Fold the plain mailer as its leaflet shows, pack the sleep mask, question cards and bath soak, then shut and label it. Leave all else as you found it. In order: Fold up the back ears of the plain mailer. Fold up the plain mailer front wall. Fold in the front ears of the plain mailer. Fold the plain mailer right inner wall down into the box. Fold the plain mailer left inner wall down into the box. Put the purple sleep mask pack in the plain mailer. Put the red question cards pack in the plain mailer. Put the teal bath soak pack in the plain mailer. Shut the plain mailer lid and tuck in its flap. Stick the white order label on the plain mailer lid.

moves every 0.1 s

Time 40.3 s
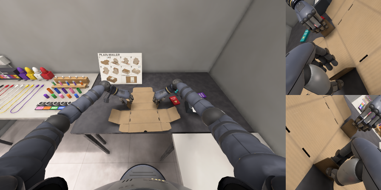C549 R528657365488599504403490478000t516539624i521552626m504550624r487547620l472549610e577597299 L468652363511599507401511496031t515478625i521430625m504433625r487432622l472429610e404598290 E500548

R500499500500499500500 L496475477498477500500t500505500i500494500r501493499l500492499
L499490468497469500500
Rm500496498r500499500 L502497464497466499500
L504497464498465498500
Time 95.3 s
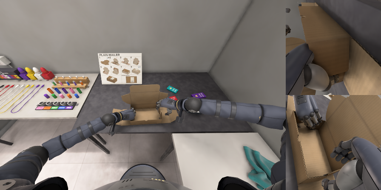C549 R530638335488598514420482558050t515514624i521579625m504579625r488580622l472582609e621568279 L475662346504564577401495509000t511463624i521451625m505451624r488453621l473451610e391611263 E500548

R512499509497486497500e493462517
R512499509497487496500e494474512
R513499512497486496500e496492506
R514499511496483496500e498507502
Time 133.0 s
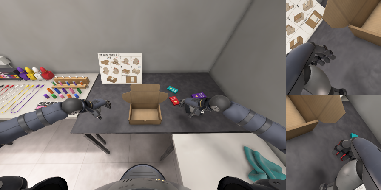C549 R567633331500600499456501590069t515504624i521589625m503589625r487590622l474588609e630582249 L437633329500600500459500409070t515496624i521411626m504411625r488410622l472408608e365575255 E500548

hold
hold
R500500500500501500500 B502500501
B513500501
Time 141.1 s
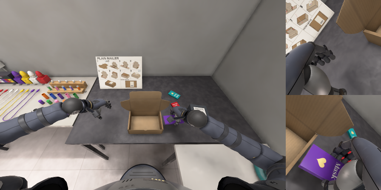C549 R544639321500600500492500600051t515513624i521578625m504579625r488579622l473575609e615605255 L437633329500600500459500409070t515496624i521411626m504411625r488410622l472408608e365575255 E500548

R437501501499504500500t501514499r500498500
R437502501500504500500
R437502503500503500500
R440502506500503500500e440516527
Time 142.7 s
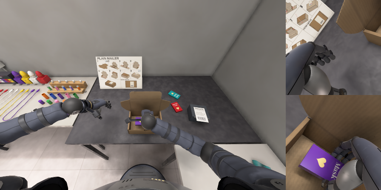C549 R501656325500600500500500600051t515513625i521578625m504579625r488579622l473575609e574625269 L437633329500600500459500409070t515496624i521411626m504411625r488410622l472408608e365575255 E500548

R500528500
R500515500
R500505499
hold
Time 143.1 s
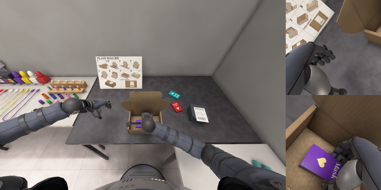C549 R501664325500600500500500600051t515513625i521578625m504579625r488579622l473575609e575625267 L437633329500600500459500409070t515496624i521411626m504411625r488410622l472408608e366575255 E500548

hold
Rt501510499i500494499m500498500r500499500
R500499501t500503500i500498500m500499500
Rt500499500i500501500m500501500r500501500l500501500
R500499500t500498500i500502500m500502500r500502500l500503500
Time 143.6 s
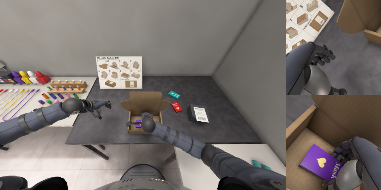C549 R501664325500600500500500600054t515511625i521580625m504580625r488579622l473575609e575625267 L437633329500600500459500409070t515496624i521411626m504411625r488410622l472408608e366575255 E500548

Rt500497500i500503500m500504500r500504500l500504500
Rt500496500i500504500m500504500r500505500l500505500
Rt500492500i500509500m500509500r500510500l500514499
Rt500494500l500513499
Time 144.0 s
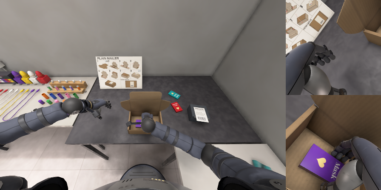C549 R501664325500600500500500600067t515505625i521587625m504587625r487588622l473588609e575625268 L437633329500600500459500409070t515496624i521411626m504411625r488410622l472408608e366575255 E500548

hold
Rm500502500l500502499
hold
R500499500m500501500
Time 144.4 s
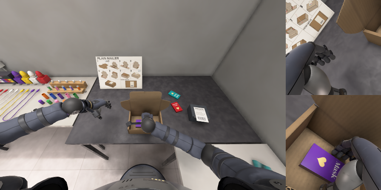C549 R501664325500600500500500600072t515503625i521590625m504590625r487591622l473590609e575625267 L437633329500600500459500409070t515496624i521411626m504411625r488410622l472408608e366575255 E500548

R500496500
R500480500
R501463500
R502450500500496500500e502490518
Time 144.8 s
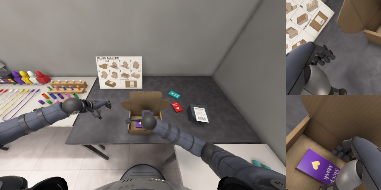C549 R501653325500600500499500600072t515503625i521590625m504591625r487591622l473589609e574624269 L437633329500600500459500409070t515496624i521411626m504411625r488410622l472408608e366575255 E500548

R503447499500490500500e507486521
R506462499500479500500
R508483498500470500500
R511496498500466500500
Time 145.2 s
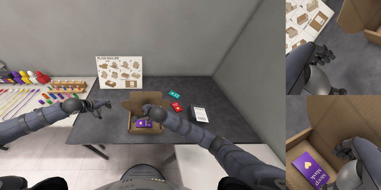C549 R503639324500600500466500594073t515503625i521590625m504591625r487591622l473589609e583618275 L437633329500600500459500409070t515496624i521411626m504411625r488410622l472408608e366575255 E500548

R511500497500465500500
R510501498500465500500
R509501498500465500500
R510501498499465500500
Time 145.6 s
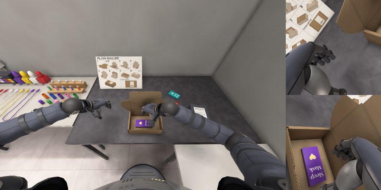C549 R508640323501600500423500564073t515503625i521590625m504591625r487591622l473589609e597609276 L437633329500600500459500409070t515496624i521411626m504411625r488410622l472408608e366575255 E500548

R510500498499466501500
R510500498500466501500
R512501498500466500500
R522501498500468500500
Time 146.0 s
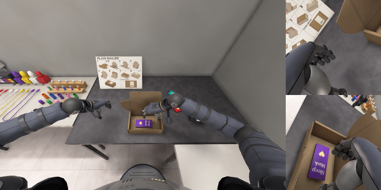C549 R513640322500600501402500519073t515503625i521590625m504591625r487591622l473589609e604600280 L437633329500600500459500409070t515496624i521411626m504411625r488410622l472408608e365575255 E500548

R535500498499471500500
R550499497499480500500
R560499497500489501500
R565500497500493500500
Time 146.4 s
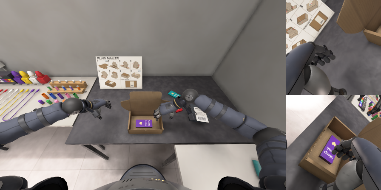C549 R535639321499600500400499493073t515503625i521590625m504591625r487591622l473589609e614592274 L437633329500600500459500409070t515496624i521411626m504411625r488410622l472408608e366575255 E500548

R565499498500494500500
R562499504500494500500
R558499514499494499500
R544499533499494499500
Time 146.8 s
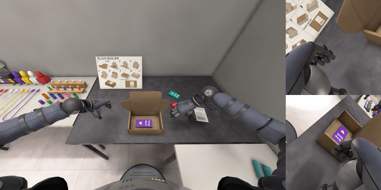C549 R561639325500600500401500485073t515503625i521590625m504591625r487591622l473589609e624585265 L437633329500600500459500409070t515496624i521411626m504411625r488410622l472408608e365575256 E500548

R528499551500495500500
R515500562500496499500e470504546
R509501564500496499500e463499551
R506505557500496499500
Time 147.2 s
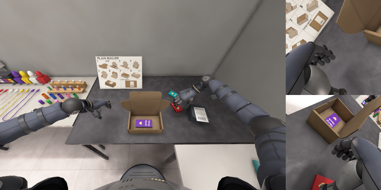C549 R567639347499600500402499479073t515503625i521590625m504591625r487591622l473589609e612586281 L437633329500600500459500409070t515496624i521411626m504411625r488410622l472408608e365575255 E500548

R505511548501495499500
R504518533501494498500
R502526515501493498500
R500525502500495499500
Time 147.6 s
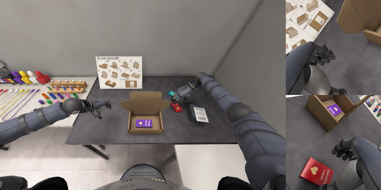C549 R569646361499600500404499471073t515503625i521590625m504591625r487591622l473589609e597586296 L437633329500600500459500409070t515496624i521411626m504411625r488410622l472408608e366575255 E500548

R499513499500497499500
hold
hold
R500500500
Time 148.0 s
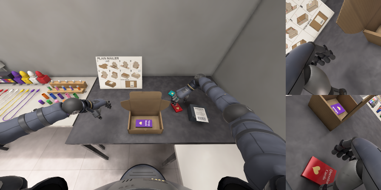C549 R569649361500600500405500469073t515503625i521590625m504591625r487591622l473589609e594587297 L437633329500600500459500409070t515496624i521411626m504411625r488410622l472408608e365575255 E500548

R500509500t500497500i500504500m500503500r500504500l499506498
R500524500
R500534500m500503500l499506498
R500534500
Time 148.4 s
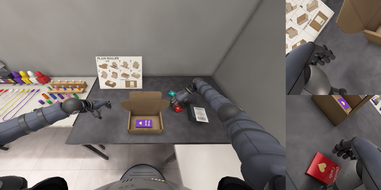C549 R569658361500600500405500469079t515500625i521594625m504594625r487594622l472595607e590589298 L437633329500600500459500409070t515496624i521411626m504411625r488410622l472408608e365575255 E500548

R499525500
R499511500
R500502500
hold
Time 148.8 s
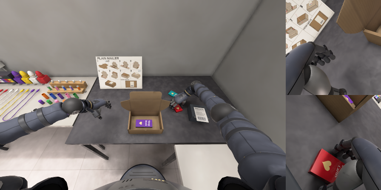C549 R569665361500600500405500469079t515500625i521594625m504594625r487595622l472596607e584590300 L437633329500600500459500409070t515496624i521411626m504411625r488410622l472408608e366575255 E500548

hold
Rt500507500i500492500m500492500r500492500l500493502
Rt500511500i500488500m500488500r500489500l500489502
Rt500510500i500488500m500488500r500489500
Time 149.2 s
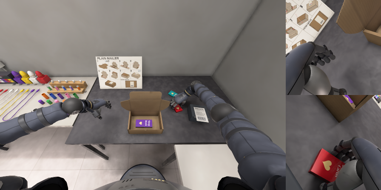C549 R569665361500600500405500469066t515506625i521586625m504587625r487588622l472588609e584590300 L437633329500600500459500409070t515496624i521411626m504411625r488410622l472408608e366575255 E500548

Rt500509500i500495500m500495500r500495500l500493500
Rt500502500i500495500m500495500r500495500l500495500
Ri500498500m500499500r500494500l500495500
Rt500506499i500495499m500498499
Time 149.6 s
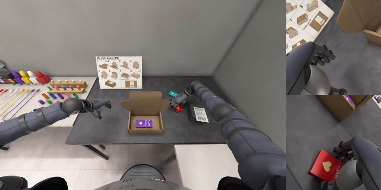C549 R569665361500600500405500469056t515509625i521580626m504581625r487580622l473580609e584590300 L437633329500600500459500409070t515496624i521411626m504411625r488410622l472408608e365575255 E500548

Rt500515498i500493499m500497499r500498500
R500490500t500517498i500493499m500496499r500498499
R500473500t500519498i500490499m500494499l500498500
R501458500i500489499l500496500
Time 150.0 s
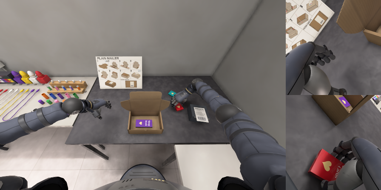C549 R569657361500600500405500469053t516512624i521580625m504580625r487580621l473578609e589590298 L437633329500600500459500409070t515496624i521411626m504411625r488410622l472408608e366575255 E500548

R501450499e528485492
R498454494500503501500e530487486
R495464483500508501500
R494477467500509500500
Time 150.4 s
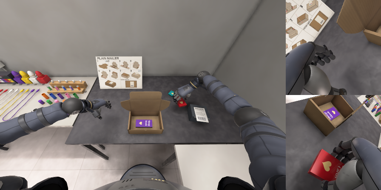C549 R568640356500600500403500476053t516511624i521579625m504580625r487579621l473575609e603585291 L437633329500600500459500409070t515496624i521411626m504411625r488410622l472408608e366575255 E500548

R493490450500507500500
R491498439500504501500
R489500436500503501500e537495451
R480501442500504501500e528491460
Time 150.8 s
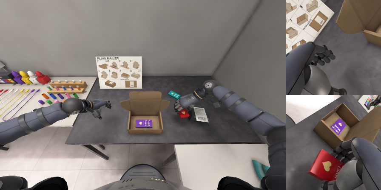C549 R564639331501600501402501483053t516511624i521579625m504579625r487579621l473575609e620586271 L437633329500600500459500409070t515496624i521411626m504411625r488410622l472408608e365575256 E500548

R463501454499505501500
R447501471499506501500
R438502488499506500500
R435502499500506500500
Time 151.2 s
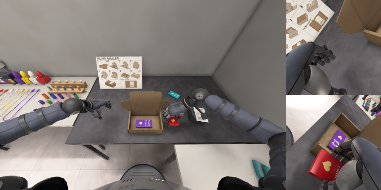C549 R545639321501600500400501490053t516511624i521579625m504579625r487579621l473575609e620588268 L437633329500600500459500409070t515496624i521411626m504411625r488410622l472408608e365575256 E500548

R434501503500506501500
R434500504500505501500
R435501505500505501500
R440502508500504500500
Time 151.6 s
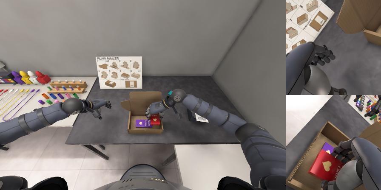C549 R514640323500600499400500499053t516511624i521579625m504579625r487579621l473575609e605597281 L437633329500600500459500409070t515496624i521411626m504411625r488410622l472408608e365575255 E500548

R451504510e464509525
R467504509
R486502505
R498499501501500501500
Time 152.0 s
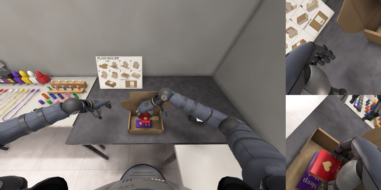C549 R502641326501600499400501500053t516511624i521579625m504579625r487579621l473575609e594600288 L437634329500600500459500409070t515496624i521411626m504411625r488410622l472408608e366575255 E500548

hold
Rt499517498i500491499
R500500500
R500502500
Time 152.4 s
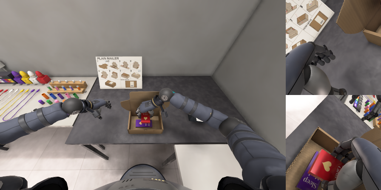C549 R502641326500600500400500500053t515511624i521579625m504580625r487580621l473575609e593600288 L437633329500600500459500409070t515496624i521411626m504411625r488410622l472408608e365575255 E500548

R500512500
R501523500
R501531500
R500533500
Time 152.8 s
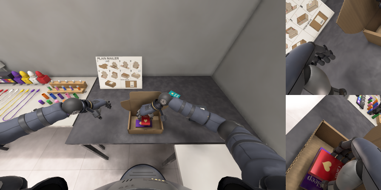C549 R502652326500600500400500500053t515511624i521579625m504580625r487580621l473575609e593603286 L437633329500600500459500409070t515496624i521411626m504411625r488410622l472408608e365575255 E500548

R500529500
R500522500
R500513499
hold
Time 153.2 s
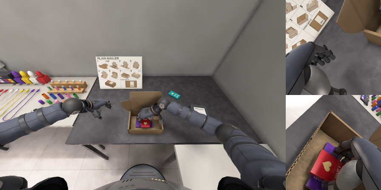C549 R502660326500600500400500500053t515511624i521579625m504580625r487580621l473575609e591606284 L437633329500600500459500409070t515496624i521411626m504411625r488410622l472408608e366575255 E500548

hold
hold
Rt500510500i500495500m500497500r500499500
Rt500501500i500499500m500499500r500499500
R500499500t500499500i500501500m500501500r500501500l500502500
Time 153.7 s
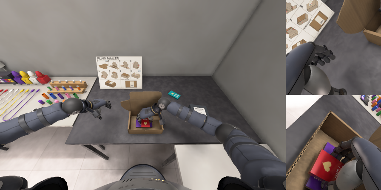C549 R502660326500600500400500500055t515510625i521580625m504580625r487580621l473575609e591607284 L437633329500600500459500409070t515496624i521411626m504411625r488410622l472408608e366575255 E500548

Rt500498500i500503500m500503500r500503500l500503500
Rt500497500i500504500m500504500r500505500l500504500
Rt500494500i500508500m500507500r500508500l500510500
Rt500491500i500511500m500511500r500511500l500515499
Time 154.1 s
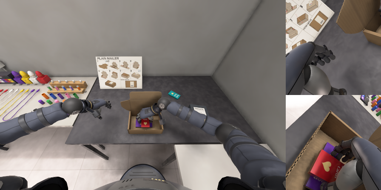C549 R502660326500600500400500500067t515505625i521587625m504586625r487587622l472584609e591606284 L437633329500600500459500409070t515496624i521411626m504411625r488410622l472408608e366575255 E500548

Rr500509500
hold
Rt500499500l500503499
hold
R500499500
R500491500
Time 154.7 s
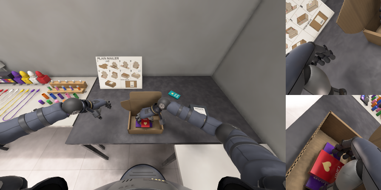C549 R502660326500600500400500500079t515499625i521593625m504593625r487594622l472595607e591606284 L437633329500600500459500409070t515496624i521411626m504411625r488410622l472408608e366575255 E500548

R501474500
R502460500500504500500
R503454499500512500500
R504461498500520500500
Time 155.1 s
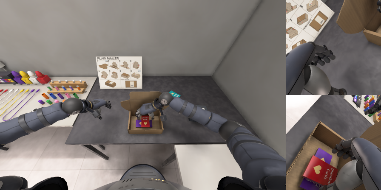C549 R503645326500600500400500508079t515499625i521593625m504593625r487594622l472595607e595602286 L437633329500600500459500409070t515496624i521411626m504411625r488410622l472408608e366575255 E500548

R506479496500528500500
R507495496499533500500
R507500496499535500500
R508500496500535500500
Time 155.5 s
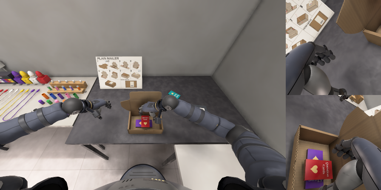C549 R506640324500600500414500551079t515499625i521593625m504593625r487594622l472595607e598604280 L437633329500600500459500409070t515496624i521411626m504411625r488410622l472408608e365575255 E500548

R508501496500535500500
R507501496500535500500
R507500496500535500500
R507500496500534500500
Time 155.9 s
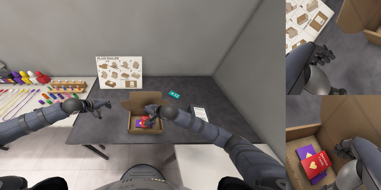C549 R509640323499600500451500587079t515499625i521593625m504593625r487594622l472595607e595612274 L437633329500600500459500409070t515496624i521411626m504411625r488410622l472408608e365575255 E500548

R508501497500534499500
R516501497500533499500
R532500496500529499500e503506488
R548500497499522500500e524496483
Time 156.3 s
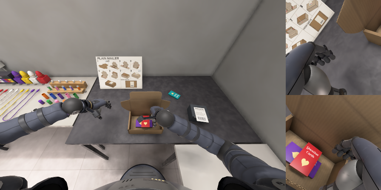C549 R517640321500600500496500600079t515499625i521593625m504593625r487594622l472595607e591618269 L437633329501600500459500409070t515496624i521411626m504411625r488410622l472408608e366575255 E500548

R560500498499514500500e539486477
R564500498500509499500e548479472
R564499498500508499500e549472470
R562499503500508500500e544468471
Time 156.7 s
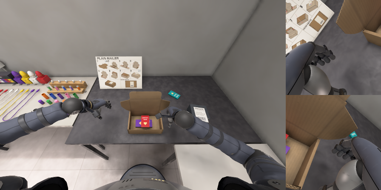C549 R540639321500600500512500599079t515499625i521593625m504593625r487594622l472595607e609609258 L437633329500600500459500409070t515496624i521411626m504411625r488410622l472408608e365575255 E500548

R560498512500509500500e536468477
R550499526500510500500e521477492
R534499545500509500500
R521499559500509500500
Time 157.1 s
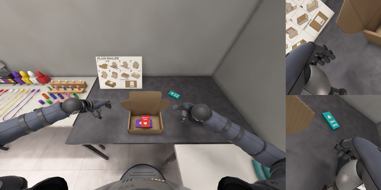C549 R564639332499600500527500596079t515499625i521593625m504593625r487594622l472595607e618600255 L437633329500600500459500409070t515496624i521411626m504411625r488410622l472408608e365575256 E500548

R513499564500508499500
R509500563500508499500
R508500563500508499500
R508502563501509499500
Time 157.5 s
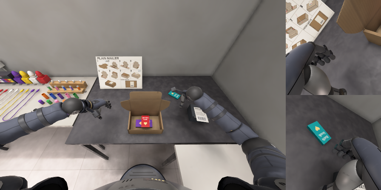C549 R570639359500600499539501592079t515499625i521593625m504593625r487594622l472595607e607604271 L437633329500600500459500409070t515496624i521411626m504411625r488410622l472408608e366575255 E500548

R506506563501510500500e465496543
R503512561501512500500e461493543
R500517557501513499500
R497520551501513499500
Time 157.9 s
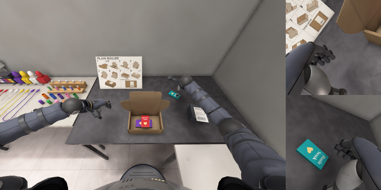C549 R572643384499600499554501584079t515499625i521593625m504593625r487594622l472595607e591601289 L437633329500600500459500409070t515496624i521411626m504411625r488410622l472408608e365575255 E500548

R496519542501512499500
R497515531501509499500
R498508516501505499500
hold
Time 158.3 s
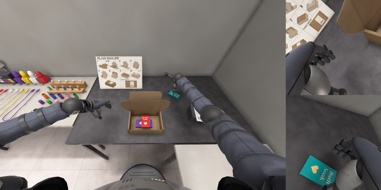C549 R571650398499600499565501576079t515499625i521593625m504593625r487594622l472595607e575596300 L437633329500600500459500409070t515496624i521411626m504411625r488410622l472408608e366575255 E500548

hold
hold
hold
R500503500
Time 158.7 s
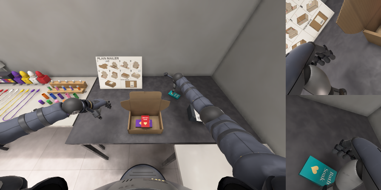C549 R571650398500600500565500576079t515499625i521593625m504593625r487594622l472595607e575596300 L437633329500600500459500409070t515496624i521411626m504411625r488410622l472408608e365575256 E500548

R502516498t500502500i500498500m500499500
R504531497t500507500i500496500m500498500
R503535497t500501500i500501500m500500501
R501530499i500502500m500501500
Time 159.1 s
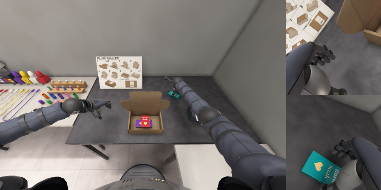C549 R572660397500600500565500576073t515504625i521591625m504592625r487594622l472595607e572598300 L437633329500600500459500409070t515496624i521411626m504411625r488410622l472408608e365575255 E500548

R500518500
hold
hold
hold
